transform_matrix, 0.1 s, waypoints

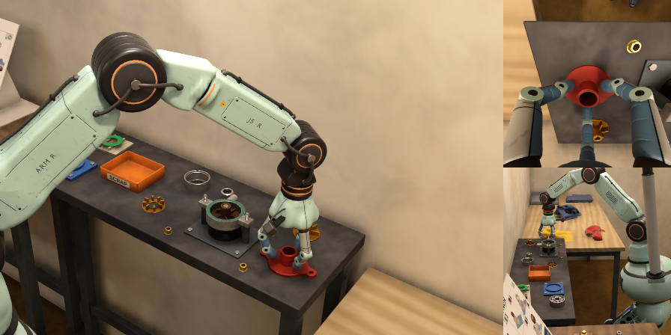R 499 -220 29, -1 0 -100, 29 96 0, 48, tips 0 -32 146, 28 17 146, -27 16 146. Base. Camera -273 -872 855, 60 60 -53, 73 -68 5
matrix: -0.957 0.290 -0.008 0.499 0.290 0.957 0.000 -0.220 0.007 -0.002 -1.000 0.029; gripper: 0.048; thumb: 0.000 -0.032 0.146; index: 0.028 0.017 0.146; middle: -0.027 0.016 0.146
base: 0.000 0.000 0.000

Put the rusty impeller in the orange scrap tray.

matrix: -0.956 0.294 -0.010 0.499 0.294 0.956 -0.007 -0.219 0.008 -0.010 -1.000 0.043; gripper: 0.041; thumb: 0.000 -0.028 0.146; index: 0.024 0.014 0.146; middle: -0.024 0.014 0.146
